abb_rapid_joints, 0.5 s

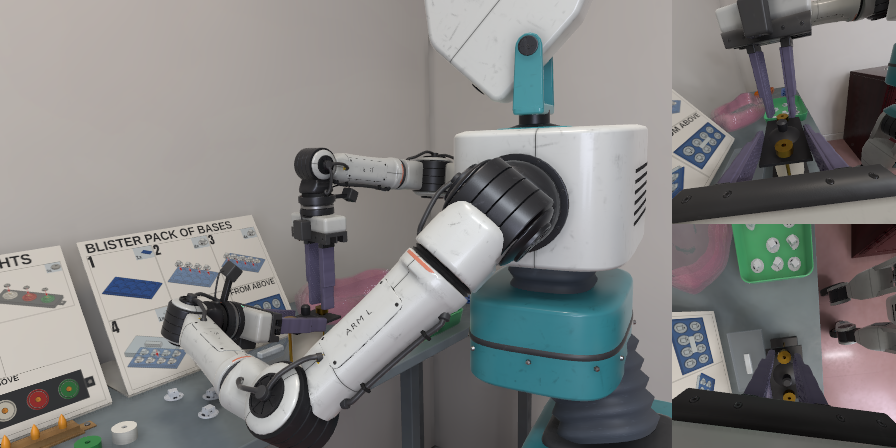R joints 88 16 -81 87 -92 99 6, 471 -35 134, 0 0 -100, -91 42 0, 34. L joints 39 26 -34 76 -67 80 -78, 479 14 107, -16 -95 -25, -99 17 0, 72. Torso joints 370. Base. Camera -132 840 439, 54 -83 -15, -84 -54 -4
T_ROB_R: MoveAbsJ [88.0,16.0,-80.5,86.9,-92.4,98.8,5.5], vmax, fine, tool0;
T_ROB_R: g_MoveTo 34.1;
T_ROB_L: MoveAbsJ [38.9,25.5,-34.2,75.9,-67.2,79.6,-78.3], vmax, fine, tool0;
T_ROB_L: g_MoveTo 71.6;
Set_torso [370.5];
Set_base [0.0,0.0,0.0];

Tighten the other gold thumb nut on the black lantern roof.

T_ROB_R: MoveAbsJ [87.2,16.2,-81.0,87.1,-93.1,97.9,5.2], vmax, fine, tool0;
T_ROB_L: MoveAbsJ [39.1,25.6,-34.4,76.0,-67.5,79.6,-77.9], vmax, fine, tool0;
T_ROB_L: g_MoveTo 61.6;
Set_base [-0.2,0.0,0.0];
